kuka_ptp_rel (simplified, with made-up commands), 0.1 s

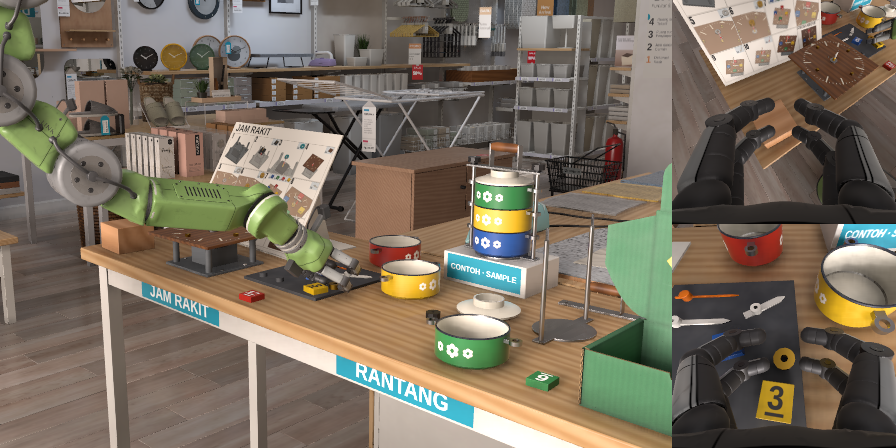R joints 27 -13 44 49 30 -36 73, 603 -407 23, 75 -17 -63, -23 -97 0, 34, tips 18 -25 130, 18 25 131, -18 25 131, -18 -24 131. L joints 24 -23 65 63 81 -103 55, 559 204 197, 53 -59 -62, -74 -67 0, 21, tips 18 18 147, 18 -18 147, -18 -18 147, -18 18 147. Torso joints 779. Base. Camera -661 -1199 462, 82 52 -22, 54 -84 0

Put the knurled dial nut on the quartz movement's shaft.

R: GRIP(29.1)
R: SET_thumb({thumb_x 0.0, thumb_y 3.0, thumb_z 0.0})
R: SET_index({index_x 0.0, index_y -3.0, index_z 0.2})
R: SET_middle({middle_x 0.0, middle_y -2.8, middle_z 0.2})
R: SET_ring({ring_x 0.0, ring_y 3.4, ring_z 0.3})
L: GRIP(21.2)
